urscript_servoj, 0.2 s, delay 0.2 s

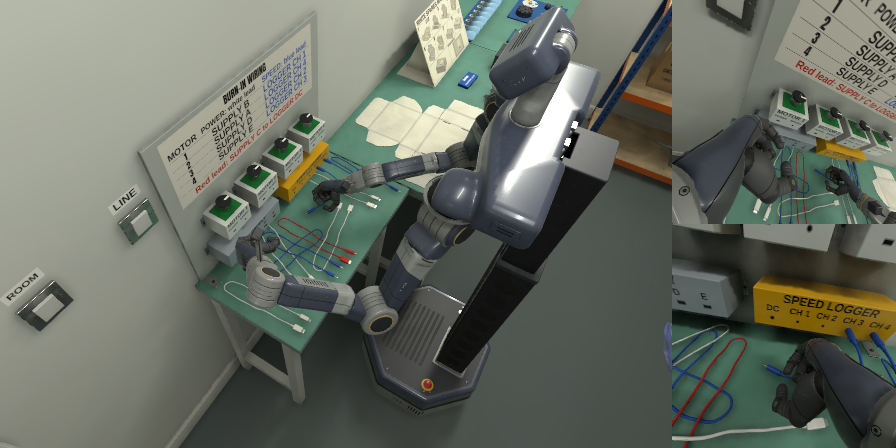R joints 26 20 -73 79 -8 -43 78, 516 29 26, 14 46 -88, 98 -20 5, 6, tips 17 31 107, 18 62 108, 6 43 74, -10 40 66, -22 39 60. L joints 65 38 -22 86 72 -99 26, 473 361 291, 9 -87 -48, -93 -25 26, 10, tips 17 -29 106, 18 -65 108, 6 -43 75, -10 -40 66, -21 -39 60. Torso joints 666. Base. Camera 17 817 1216, 28 -51 -81, -86 -51 2
servoj([0.4585, 0.3509, -1.2714, 1.3722, -0.1362, -0.7473, 1.3552]) # right
rq_move(238) # right
set_thumb([0.017, 0.031, 0.107]) # right
set_index([0.018, 0.062, 0.108]) # right
set_middle([0.006, 0.043, 0.074]) # right
set_ring([-0.010, 0.040, 0.066]) # right
set_little([-0.022, 0.039, 0.060]) # right
servoj([1.1319, 0.6625, -0.3810, 1.5075, 1.2586, -1.7250, 0.4545]) # left
rq_move(227) # left
set_thumb([0.017, -0.029, 0.106]) # left
set_index([0.018, -0.065, 0.108]) # left
set_middle([0.006, -0.043, 0.075]) # left
set_ring([-0.010, -0.040, 0.066]) # left
set_little([-0.021, -0.039, 0.060]) # left
set_torso([0.666])
set_base([0.000, 0.000, 0.0000])

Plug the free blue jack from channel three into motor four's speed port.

servoj([0.3723, 0.3967, -1.2326, 1.2962, -0.1403, -0.7257, 1.4192]) # right
rq_move(237) # right
set_thumb([0.018, 0.031, 0.106]) # right
set_index([0.017, 0.063, 0.108]) # right
set_little([-0.021, 0.039, 0.060]) # right
servoj([1.1323, 0.6620, -0.3808, 1.5086, 1.2590, -1.7256, 0.4547]) # left
rq_move(228) # left
set_thumb([0.017, -0.029, 0.105]) # left
set_index([0.017, -0.065, 0.108]) # left
set_middle([0.006, -0.043, 0.074]) # left
set_ring([-0.010, -0.041, 0.066]) # left
set_base([0.000, 0.000, 0.0004])
